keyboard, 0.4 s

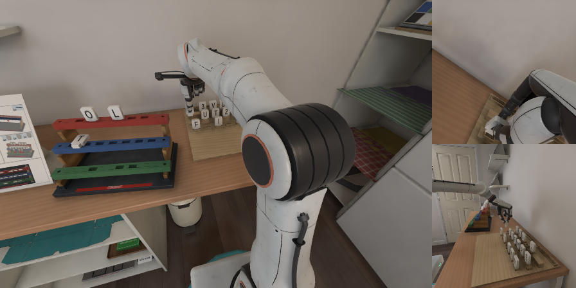R -120 378 689, -3 99 12, -22 -13 97, 0, tips 21 52 176, 23 80 178, 9 63 94, -14 58 84, -31 58 76. Base. Camera 498, 0 66 75, 100 0 0

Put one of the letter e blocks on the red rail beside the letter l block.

> a50 r47 s63 e2 middle 0 1 -1 ring 0 2 -1
